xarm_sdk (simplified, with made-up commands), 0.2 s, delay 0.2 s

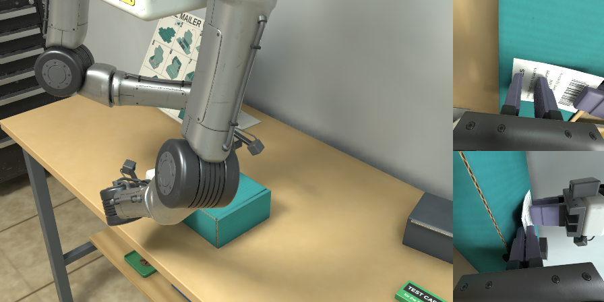R 90 23 91, 98 5 -20, 20 1 98, 0. L 175 28 94, 0 0 -100, -100 -4 0, 21. Base. Camera -448 -766 773, 53 66 -53, 77 -63 0
right.set_servo_cartesian([89.9, 23.4, 91.1, 101.7, 0.0, 93.2])
right.set_gripper_position(3)
left.set_servo_cartesian([175.2, 27.9, 94.4, 180.0, 0.2, -87.5])
left.set_gripper_position(191)
base.move(0.0, 0.0, 0.0)

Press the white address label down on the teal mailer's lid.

right.set_servo_cartesian([89.8, 23.3, 90.5, 101.8, 0.0, 92.7])
right.set_gripper_position(112)
left.set_servo_cartesian([175.2, 27.9, 83.4, 180.0, 0.0, -87.5])
